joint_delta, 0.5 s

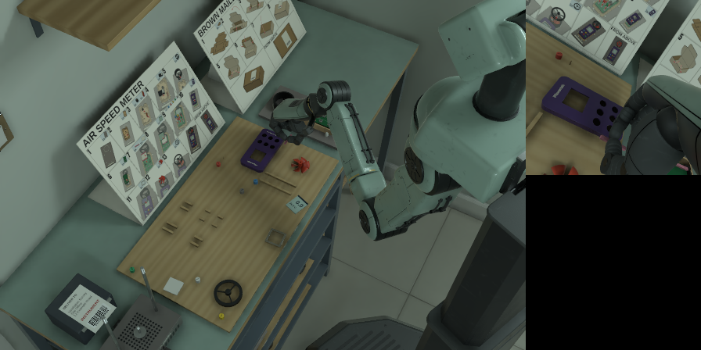R joints 20 13 96 22 -81 -32, 618 -93 834, -5 4 -100, 96 27 -3, 0, tips 22 46 129, 25 64 131, 8 53 78, -14 51 69. Torso joints 665. Base. Camera -284 667 2288, 47 -35 -81, -61 -79 -1

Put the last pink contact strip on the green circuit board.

R610620321553505379500t501504498i500497498m500499501r500500500 B500500500
